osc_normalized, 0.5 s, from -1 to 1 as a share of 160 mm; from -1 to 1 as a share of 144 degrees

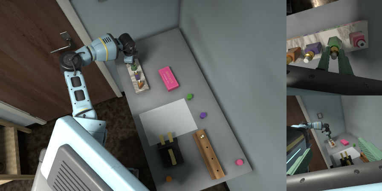R 379 -51 442, -15 99 -7, 99 15 -2, 110. L 109 751 99, -1 0 -100, 4 100 0, 20. Base. Camera 365 127 1171, -14 36 -92, 99 11 -11

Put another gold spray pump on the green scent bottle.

[0.000, 0.000, 0.000, 0.000, 0.000, 0.000, -1.00, -0.002, 0.001, -0.006, -0.002, -0.002, -0.304, 0.82, 0.000, 0.000, 0.000]
